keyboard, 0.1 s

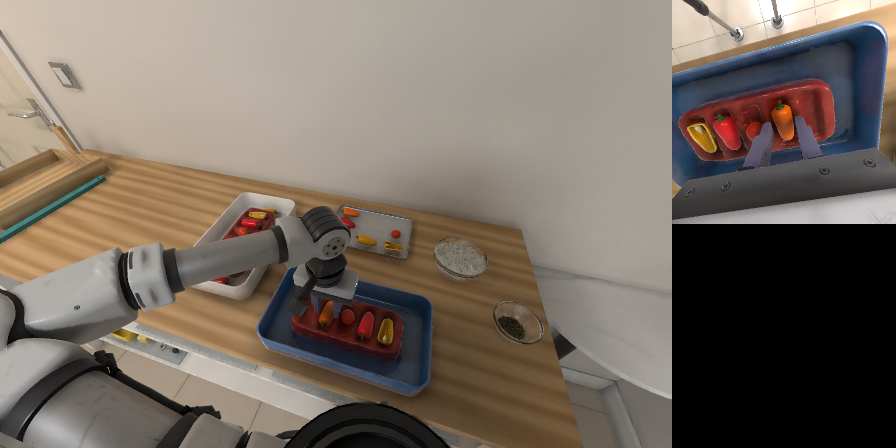R -18 514 291, 0 100 0, -95 0 30, 31. Base. Head 16 43. Camera 560, 0 68 73, 100 0 0

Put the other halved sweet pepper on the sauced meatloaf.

> d6 r13 w8 e4
